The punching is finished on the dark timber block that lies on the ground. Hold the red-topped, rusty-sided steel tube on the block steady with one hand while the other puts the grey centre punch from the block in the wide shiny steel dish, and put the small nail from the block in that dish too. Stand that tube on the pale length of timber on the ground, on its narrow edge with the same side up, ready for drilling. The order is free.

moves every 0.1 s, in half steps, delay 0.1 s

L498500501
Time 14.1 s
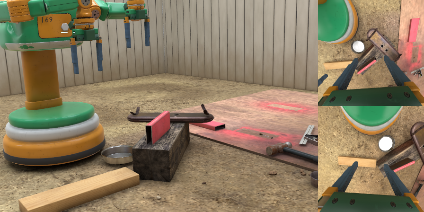C512 R436539577500600499581500559080e390485556 L477522639500600499580500560080e473485685

hold
R498500501 L499500498498500501500
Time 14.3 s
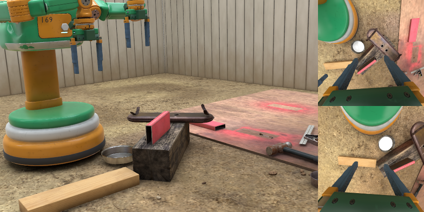C512 R436539577500600499581500559080e390485556 L477522639500600499580500560080e473485685

L499502496497500502500
L500504493495502503500
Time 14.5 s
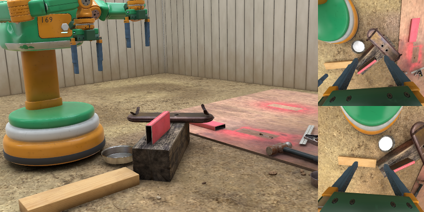C512 R436539577500600499581500559080e390485556 L477522639499600498580502560080e473486685

L499506491495502506500e499510498
L498508487493502507500e500512497
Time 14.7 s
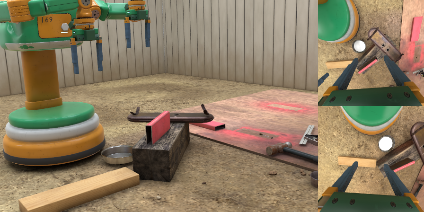C512 R436539577500600499581500559080e390485556 L477523638498600497580504559080e473486685

L499510481491504509500e503516493
L498512477489506508500e503522490
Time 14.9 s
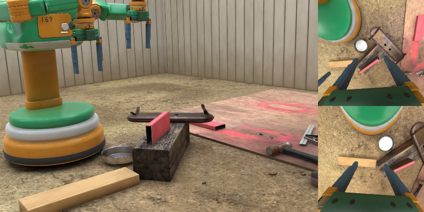C512 R436539577500600499581500559080e390485556 L477524636493600494581509558080e473488684

L496512471487508509500e503524493
L494512467485510510500e503524488
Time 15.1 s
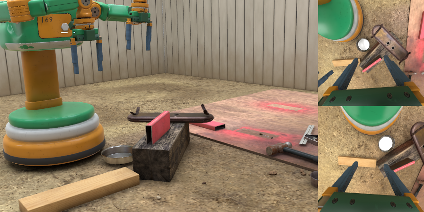C512 R436539577500600499581500559080e390485556 L477525634491599491581513556080e473489684

L495514462484512512500e504526485
L495514455484514512500e508526477
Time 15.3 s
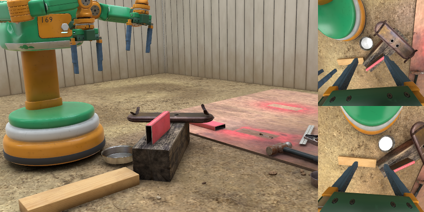C512 R436539577500600499581500559080e390485556 L477526631486598486583519553080e473491683

L492514451484518509500e511524470
L492510447485520506500e513522466
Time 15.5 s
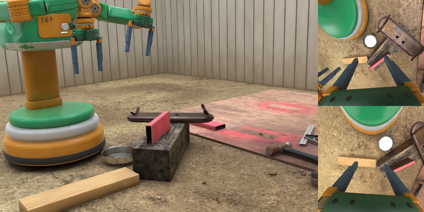C512 R436539577500600499581500559080e390485556 L476529625479596481585527545080e475495679

L491508443486524505500
L491506440487526502500e516510457
